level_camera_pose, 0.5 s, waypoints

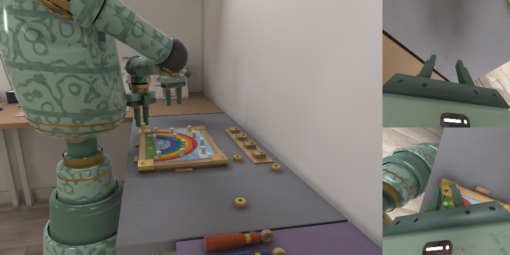R -193 302 1060, 0 100 -1, 70 0 71, 25. L -83 272 1296, 0 100 -1, -74 -1 -68, 50. Base. Camera 357, 0 29 96, 100 1 0
R452575515500600499570500571025 L479568574500600499426499432050 B500500500

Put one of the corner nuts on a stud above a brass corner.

R452578514500600499571500571000
